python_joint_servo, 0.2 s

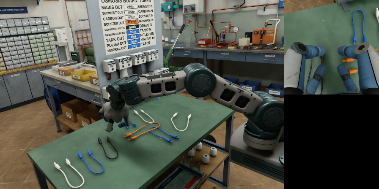R joints -93 47 52 52 52 44 151, 584 424 107, 59 -21 -78, -74 -52 -42, 45, tips 0 -32 158, 32 0 157, 0 32 158, -32 0 158. Torso joints 578. Base. Camera -134 903 538, 69 -64 -34, -70 -71 -8
arm.servo_j([-1.623, 0.814, 0.916, 0.907, 0.910, 0.765, 2.638])
arm.gripper.move(0.045)
arm.move_thumb(0.000, -0.032, 0.158)
arm.move_index(0.032, 0.000, 0.157)
arm.move_middle(0.000, 0.032, 0.158)
arm.move_ring(-0.032, 0.000, 0.158)
torso.move(0.578)
base.move(0.000, 0.000, 0.000)

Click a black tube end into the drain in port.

arm.servo_j([-1.505, 0.592, 1.021, 0.799, 1.037, 0.787, 2.686])
arm.gripper.move(0.046)
arm.move_index(0.032, 0.000, 0.158)
arm.move_ring(-0.032, 0.000, 0.157)
